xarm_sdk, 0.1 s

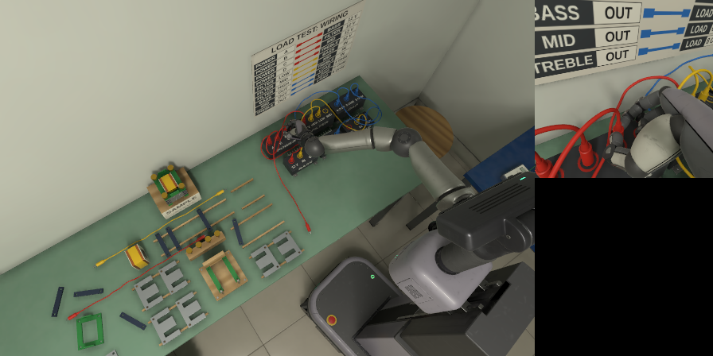R 711 -120 84, 62 33 -71, 47 -88 0, 2, tips 16 27 91, 16 46 93, 6 38 52, -9 37 47. Base. Camera 224 442 1329, 28 -28 -92, -68 -73 1
arm.set_servo_cartesian([710.8, -119.5, 84.2, -179.8, -44.5, 28.1])
arm.set_gripper_position(26)
arm.move_thumb(15.7, 26.9, 90.5)
arm.move_index(15.9, 45.9, 93.0)
arm.move_middle(5.8, 38.0, 52.1)
arm.move_ring(-8.6, 36.6, 46.8)
base.move(0.0, 0.0, 0.0)

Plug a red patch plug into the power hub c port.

arm.set_servo_cartesian([710.1, -119.3, 79.8, -179.7, -44.5, 28.0])
arm.set_gripper_position(0)
arm.move_thumb(16.7, 40.9, 83.5)
arm.move_index(18.9, 32.0, 83.0)
arm.move_middle(5.7, 38.0, 52.0)
arm.move_ring(-8.6, 36.7, 46.8)
